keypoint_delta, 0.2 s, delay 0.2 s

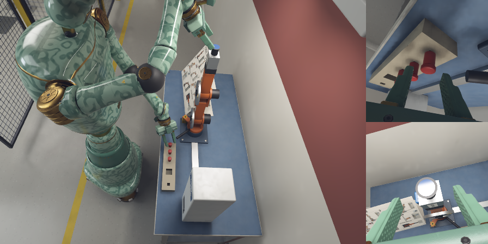R 150 482 719, 66 75 0, -1 0 -100, 75. L 29 1071 585, 29 81 -52, 88 -1 47, 40. Base. Camera 1147, 8 82 56, 100 -9 0

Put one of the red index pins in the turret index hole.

R500500500 L503524492501500500501500500 B500500500
